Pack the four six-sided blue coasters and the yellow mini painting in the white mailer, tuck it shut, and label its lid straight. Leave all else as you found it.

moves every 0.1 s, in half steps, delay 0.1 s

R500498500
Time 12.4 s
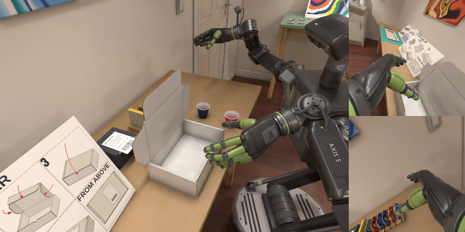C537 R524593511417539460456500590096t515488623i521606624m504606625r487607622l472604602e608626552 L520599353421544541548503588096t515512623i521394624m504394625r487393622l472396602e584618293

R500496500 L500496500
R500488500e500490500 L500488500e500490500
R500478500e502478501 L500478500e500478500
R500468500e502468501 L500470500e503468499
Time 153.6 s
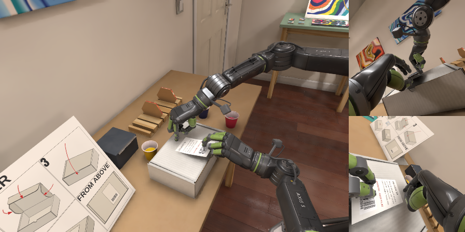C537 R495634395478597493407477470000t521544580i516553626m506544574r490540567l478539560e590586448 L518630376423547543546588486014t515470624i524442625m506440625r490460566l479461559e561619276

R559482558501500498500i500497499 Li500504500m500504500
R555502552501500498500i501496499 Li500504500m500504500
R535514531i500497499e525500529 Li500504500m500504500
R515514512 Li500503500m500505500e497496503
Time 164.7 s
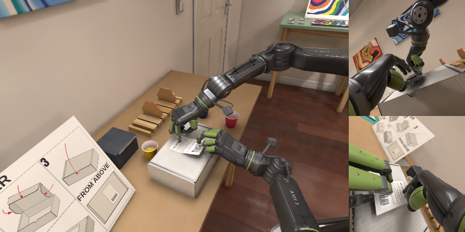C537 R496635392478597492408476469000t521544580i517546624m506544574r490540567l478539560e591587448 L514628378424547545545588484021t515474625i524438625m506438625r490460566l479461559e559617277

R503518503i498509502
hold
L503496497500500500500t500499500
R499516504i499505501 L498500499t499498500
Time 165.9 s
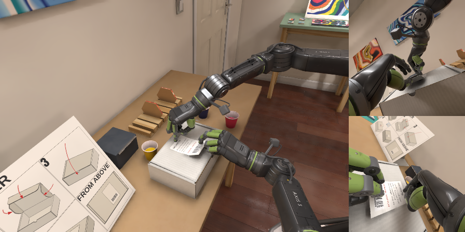C537 R493635393478597492408476469000t521544580i517551625m506544574r490540567l478539560e590587447 L515628377424547545545588484015t515468624i524438625m506438625r490460566l479461559e560617276

R503510503 L512500492496500499500
Ri499502500 L529500475490502494500
R503508503 L541504460485504490500e508480458
L546510454483504489500e509476454
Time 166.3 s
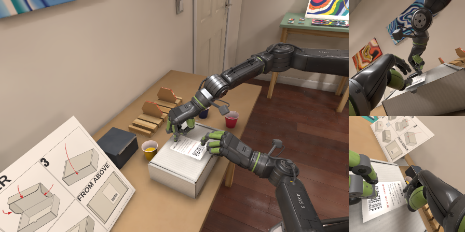C537 R493635393478597492408476469000t521544580i517550625m506544574r490540567l478539560e590587447 L518628375425550544547586481015t515468624i524438625m506438625r490460566l479461559e560616273

L535524456484502487500e513482456
Ri499502501 L514542460485500488500e517492464
L495552468490500487500e515496472
L488550476494502489500e513498479
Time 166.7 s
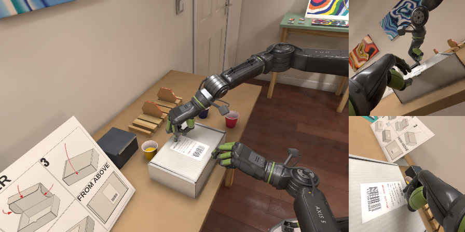C537 R493635393478597492408476469000t521544580i517549625m506544574r490540567l478539560e590587447 L525635365431562538554579470015t515468624i524438625m506438625r490460566l479461559e563613264

L484540485497500492500e506500490
L484524498497500497500
L486510503
hold
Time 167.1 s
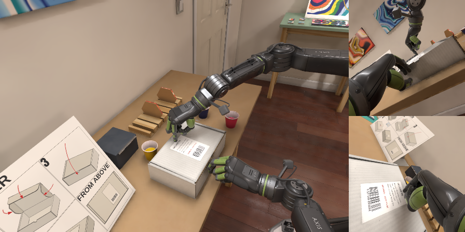C537 R493635393478597492408476469000t521544580i517550625m506544574r490540567l478539560e590587447 L522644361435567536558574467015t515468624i524438625m506438625r490460566l479461559e565613261

R505508504i499500500
hold
Ri500499500
Ri500498499
Ri500497499 Lm500499501
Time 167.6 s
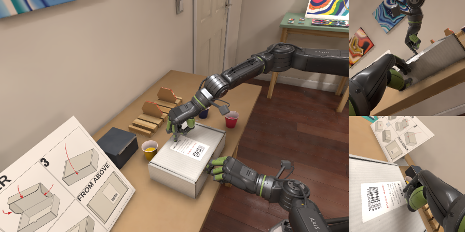C537 R493635393478597492408476469000t521544580i517551625m506544574r490540567l478539560e590587447 L521644361435567536558574467015t515468624i524438625m506439625r490460566l479461559e565613261

Ri500498499 L501498503
Ri500496499
Ri500497499
Ri501494498 L503498503
Ri501496498
L501498503
R513510499501506498500i501496498 Lm501499500
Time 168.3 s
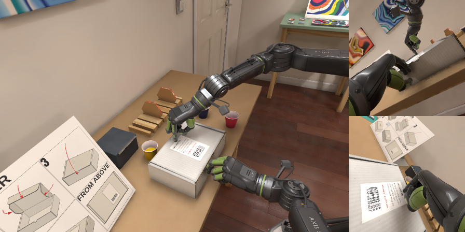C537 R493635393478597492408476469000t521544580i517550625m506544574r490540567l478539560e590587447 L521644361435567536558574467015t515469624i524438625m506438626r490460566l479461559e565613261

R524510492500510500500i500495499
R529510488500512500500
R529510488500512500500i501495498
R527510485500512500500
